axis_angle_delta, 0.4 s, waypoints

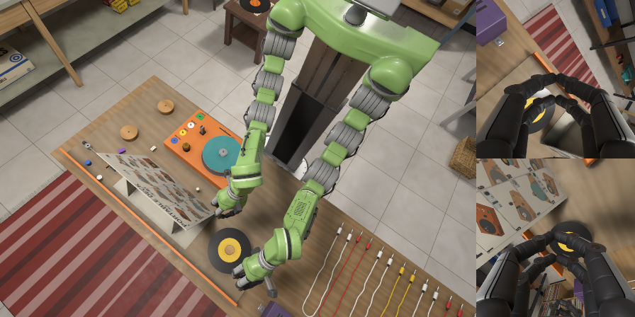R 681 31 246, 23 -7 -97, -79 57 -23, 0, tips 19 -8 146, 18 5 146, -18 7 146, -18 -6 146. L 814 216 223, 52 -8 -85, 66 -60 45, 0, tips 18 7 146, 18 -6 146, -18 -7 146, -18 6 146. Base. Camera 868 137 1114, -39 -20 -90, -62 78 10

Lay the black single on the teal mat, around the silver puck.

right position: 0.0 0.0 -10.3; thumb: 0.0 0.2 -0.1; index: 0.0 -0.3 -0.1; middle: 0.0 -0.3 -0.2; ring: 0.0 0.3 -0.1
left position: 0.0 0.0 -10.3; gripper: 0.1; thumb: 0.0 -0.3 -0.1; index: 0.0 0.3 -0.2; middle: 0.0 0.4 -0.1; ring: 0.0 -0.4 -0.1
base: 0.0 0.0 0.0
